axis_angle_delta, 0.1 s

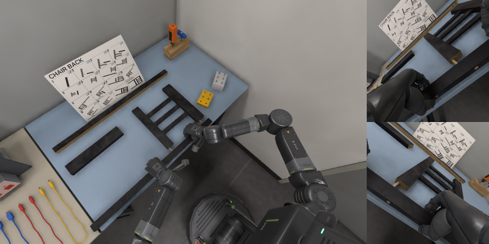R 578 -155 14, 0 3 -100, 100 3 0, 26, tips 15 15 125, 22 56 125, 4 56 125, -13 55 122, -27 55 109. L 571 80 17, 2 3 -100, -100 5 -2, 25, tips 14 -26 124, 21 -66 125, 3 -66 125, -13 -65 122, -29 -63 109. Base. Camera 406 152 930, 26 -35 -90, -71 -70 7

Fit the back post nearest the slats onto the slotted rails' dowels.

right position: -0.3 -0.1 -0.4; rotation: -0.48 0.83 -0.30 0.2; gripper: 1.1; thumb: 0.3 4.0 -1.2; index: -0.3 -1.8 -0.8; middle: 0.0 -0.9 -0.5; ring: 0.1 -0.5 -0.3; little: 0.0 0.0 0.0
left position: -0.3 -0.1 0.0; rotation: -0.21 0.58 0.79 0.2; gripper: 1.0; thumb: 0.4 -4.2 -1.9; index: -0.1 2.4 -0.9; middle: 0.1 1.2 -0.5; ring: 0.1 0.8 -0.3; little: 0.0 0.2 0.0
base: 0.0 0.0 0.0
